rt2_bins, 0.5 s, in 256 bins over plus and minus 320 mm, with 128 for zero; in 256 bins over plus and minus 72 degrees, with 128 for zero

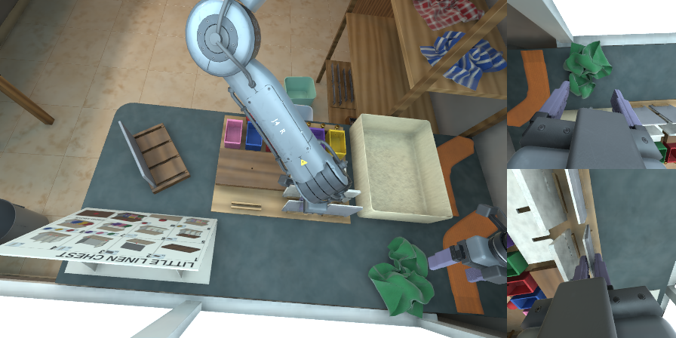R 252 -5 115, 1 1 -100, 87 50 1, 14. L 224 351 222, 24 7 -97, 29 -96 0, 80. Base. Camera 506 -73 796, -35 -16 -92, -56 83 7

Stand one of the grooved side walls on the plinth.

0 128 128 132 128 128 128 254 128 128 128 128 128 128 38 128 128 128
